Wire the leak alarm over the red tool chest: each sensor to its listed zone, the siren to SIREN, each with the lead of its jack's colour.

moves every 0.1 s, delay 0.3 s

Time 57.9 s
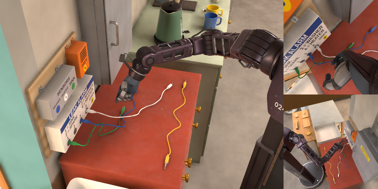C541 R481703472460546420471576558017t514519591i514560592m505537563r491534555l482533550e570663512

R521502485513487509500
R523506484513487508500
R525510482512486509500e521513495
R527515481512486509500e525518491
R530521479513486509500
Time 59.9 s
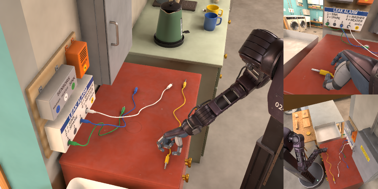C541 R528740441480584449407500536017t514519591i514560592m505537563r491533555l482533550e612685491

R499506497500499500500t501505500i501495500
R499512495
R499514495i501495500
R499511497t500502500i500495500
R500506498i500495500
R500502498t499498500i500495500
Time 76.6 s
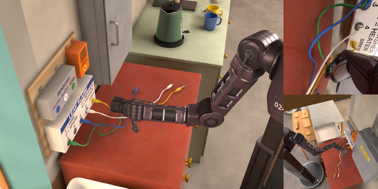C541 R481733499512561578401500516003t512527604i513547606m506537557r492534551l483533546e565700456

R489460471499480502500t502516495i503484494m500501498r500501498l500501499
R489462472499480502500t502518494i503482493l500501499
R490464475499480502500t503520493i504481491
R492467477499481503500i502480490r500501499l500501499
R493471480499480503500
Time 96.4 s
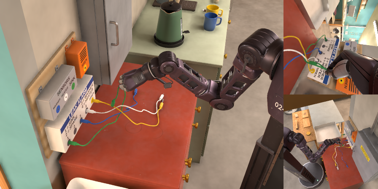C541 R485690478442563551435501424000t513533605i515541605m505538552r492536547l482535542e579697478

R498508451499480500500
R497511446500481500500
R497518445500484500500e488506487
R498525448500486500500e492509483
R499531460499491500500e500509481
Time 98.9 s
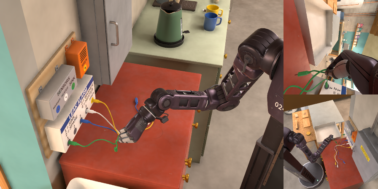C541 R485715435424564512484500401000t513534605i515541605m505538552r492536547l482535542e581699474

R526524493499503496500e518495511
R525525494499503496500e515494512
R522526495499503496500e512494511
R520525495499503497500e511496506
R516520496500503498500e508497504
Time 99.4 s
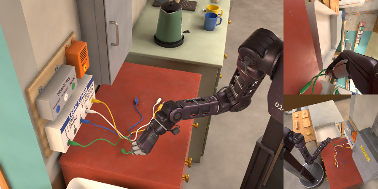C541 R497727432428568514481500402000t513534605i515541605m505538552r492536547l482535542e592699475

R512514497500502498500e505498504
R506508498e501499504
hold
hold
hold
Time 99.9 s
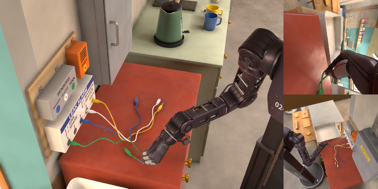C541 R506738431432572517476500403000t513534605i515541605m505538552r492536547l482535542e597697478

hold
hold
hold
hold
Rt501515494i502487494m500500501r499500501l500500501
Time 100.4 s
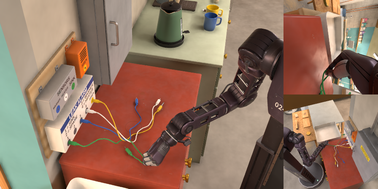C541 R506739431433572517476500403000t513534605i515541605m505538552r492536547l482535542e597697478

Rt501503498i500499499m500499504r500499503l501499503
Rt500490500i498513501m500499508r500498507l501498506
Rt500486500i498519501r500499505l500499504
Rt501485500i498520500m500500505
Rt501486500i498517499r500500502l500500501
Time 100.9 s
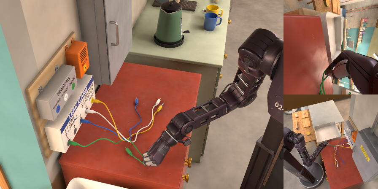C541 R506739431433572517476500403000t513533605i515541605m505538554r491536548l482534543e597697478

Rt500493500i499511499r500499502l500500501
Rt500499500i500501500m500500501r500500502l500500501
Rt500502500i500496501r500500501l500500501
Rr500500501
Rt500502500l501500501
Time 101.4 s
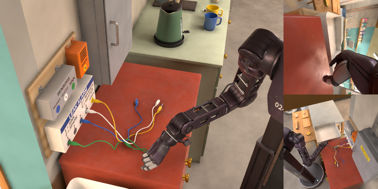C541 R506739431433572517476500403021t513517604i512564604m505537561r492534554l482533548e597697478

Ri500498500
R500495499
R499488499
R497481501500502500500
R495478502501506501500e500501496
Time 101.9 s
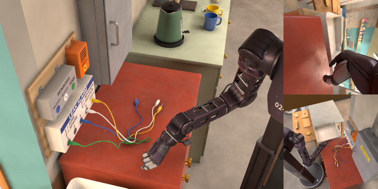C541 R506739431433572517476500403017t513519604i512560605m505537562r492534556l482533549e597697478

R492480504502511502500e502504488
R490488506502516503500e504508479
R489496507502519504500e506510472
R490500507503520504500e505510468
R490501507503519504500e503509467
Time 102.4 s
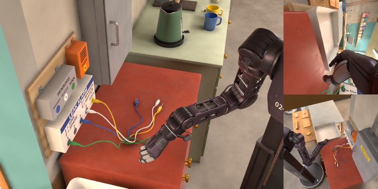C541 R504730433434571525466501406017t513519605i512560605m505537562r492534556l482533550e597697477

R490502507503519503500e501508467
R490503507503519503500e498507468
R490503507503518503500e495505471
R491502506503516503500e494504477
R492501505503514503500e492503484
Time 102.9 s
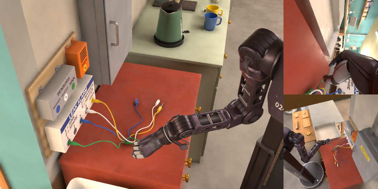C541 R499730437442566548437501422017t513519605i512560605m505537562r492534556l482533550e599702462

R494501504502511503500e492502490
R496501503501508502500e493501493
R498501501501505501500e496500496
hold
hold
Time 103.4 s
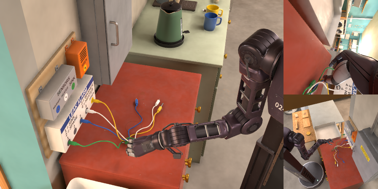C541 R495731441453561564420500440017t513519605i512560605m505537562r492534556l482533550e596704452

hold
R501500502500497500500e499500513
R502500505500493500500e499498528
R503500508500488500500e498494544
R505501510500485500500e497488554
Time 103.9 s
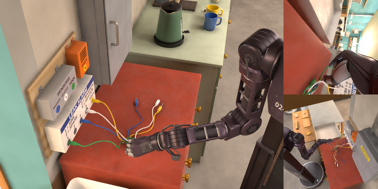C541 R494731441454560565418500442017t513519605i512560605m505537562r492534556l482533550e595704451

R506502511500483500500e497484557
R506502511500481500500
R505501511499480500500
R505501512500480500500
R505501512500481500500
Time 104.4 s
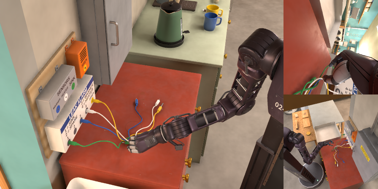C541 R496732446441560553433500425017t513519605i512560605m505537562r492534556l482533550e594700471

R505502512500481500500
R504502511500482500500
R504501510500483500500
R503501509500485500500
R503501507500487500500
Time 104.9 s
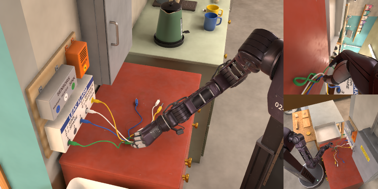C541 R498733451426560530462500408017t513519605i512560605m505537562r492534556l482533550e590687495

R502501506500490500500
R502500504500493500500
hold
R500500499500499500500
R500500498
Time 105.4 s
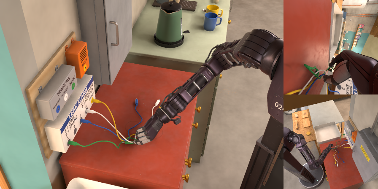C541 R499733455421560513484500401017t513519605i512560605m505537562r492534556l482533550e583675507

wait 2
R503505500500496498500t500505500i500495500
R505509500500492497500
R505513501500490496500t500505500i500494500
R503514500500491497500t500501500i500498500
R502514500500494498500t500505499i501494499m500500499r500500499
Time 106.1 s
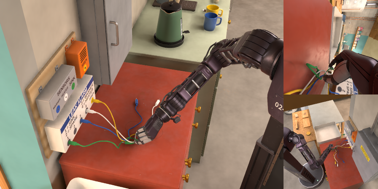C541 R500735455422561509489500401013t513521605i512558605m505537562r492534556l482533550e582672508

R500513499500497499500t499502500i500498500m500500501r500500499
R498510499t500505499i501494499m500499500
R498508499t500499500i500501500m500500501r500500501
Rt500499500r500500501
hold
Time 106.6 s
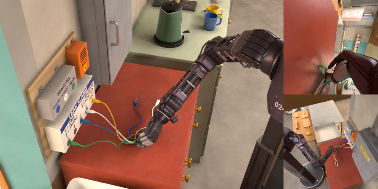C541 R501741456423564500500500400005t512526604i513552605m505537562r492534555l482533550e576670509

Rt500499501
hold
Rt501499501
R503501500t500505500i500496500
R508501501t500506500
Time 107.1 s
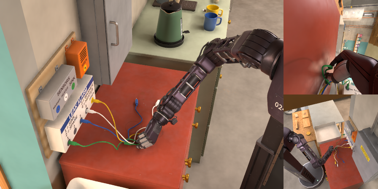C541 R500743456423564500500500400006t512526604i513552605m505537563r492534556l482533550e575671508

R510501501t500506499i500496500
Rt501506500i501496501
Rt501505500i501496500
Rt501505500i501494499
Rt501506499i501493498
Rt500507499
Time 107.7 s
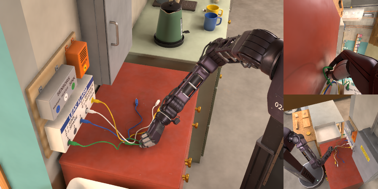C541 R503743456423564500500500400000t512532605i513548606m505537563r492534556l482533550e577671509

Rt500506499i500495499
Rt501509497i501491497m500500499r500500499
R503500497500502500500t502514494i503484494m500500497r500500497l500500498
R509500492500505500500t502519493i503481492
R512500486500507500500m500500497
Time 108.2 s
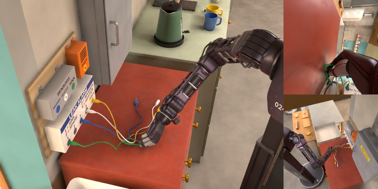C541 R503743456423564500500500400000t512535606i514548607m505537563r492534556l482533550e577671509

R510501479501509499500m500500497r500500498l501500498
R505502475501509499500r500500498
R501502473500509499500i500482492m500500497r500500498l500500498
R499502475500508500500r500500498l500500498
R498501480500506500500m500500497r500500498
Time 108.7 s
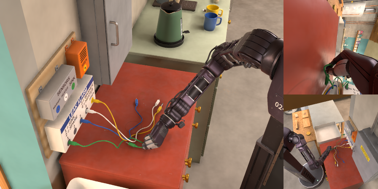C541 R506743452423564507491500400000t514536605i517546606m505537559r492534553l482533547e584676506

R499500486500504500500r500500498l500501498
Rt501515494i501483493m500500498r500501498
Rt501510497i501488496m500501498
Rt499510497m500501499l500501499
R501504500t501510496i496490496r499501499
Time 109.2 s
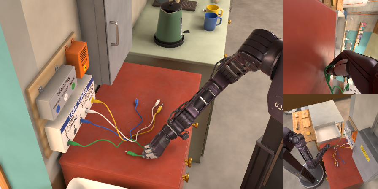C541 R506743443425564516479500402000t513537605i515547606m505537555r492533550l482534545e588685498

Rt503512496i499486495
Rt505513496
Rt505511497i501488496r500501499
Rt505509497i501489496r500501500
Rm500499501l500500501
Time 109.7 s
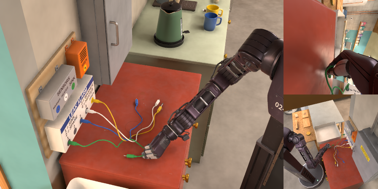C541 R506743442425564516479500402000t508538604i515545606m505538553r491535548l482535543e588685497

Rr500500501
hold
Rm500500501
Rt505509498i501491497r500500501
Rt505499500i500499499m500499504l500500501
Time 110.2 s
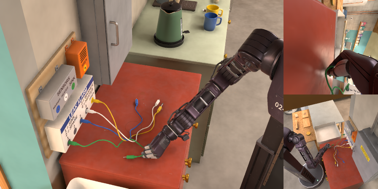C541 R506743442425564516479500402000t508537605i514545606m505537554r491536548l482535544e588685497

Rt505488501i499510500m500500503r500499506l500499503
Rt505484500i499514500m500500506r500500504l501498505
Rt504486499i499515499m500500505r500500502
Rt501492499i500508499r500500502
Ri500503500l500500501
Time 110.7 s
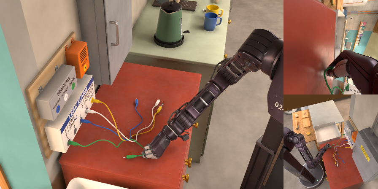C541 R506743442425564516479500402000t510533605i514545606m505537557r491535550l481535545e588685497

Rm500500501l500500501
hold
Rr500499501
hold
hold
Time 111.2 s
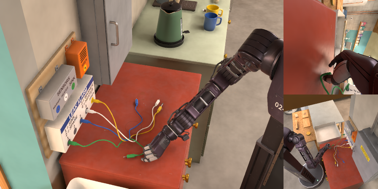C541 R506743442425564516479500402015t513520604i513559606m505537562r492535554l482533549e588685497

R498500499500498500500
R493501499500493501500
R489501498501488502500
R486501497501485503500
R487501497500486503500
R488501498500488502500
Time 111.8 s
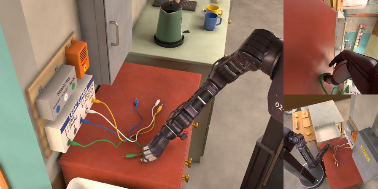C541 R504743442424564512485500401016t513520604i513559606m505537562r492534555l482533550e586684498

R492500499500491502500
R495500499
R499500499500498500500
hold
hold
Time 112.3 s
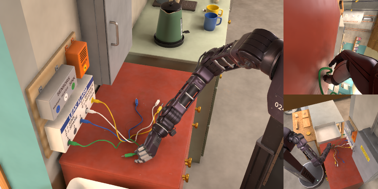C541 R499743441420560496505500400015t513520604i513559606m505537562r492534555l482533550e573678502

hold
hold
R495499501500497498500t500505500i500494500
R489499504501494496500
R486498505501493495500t500505500i500494500
R488499505501494495500t500504500i500493500
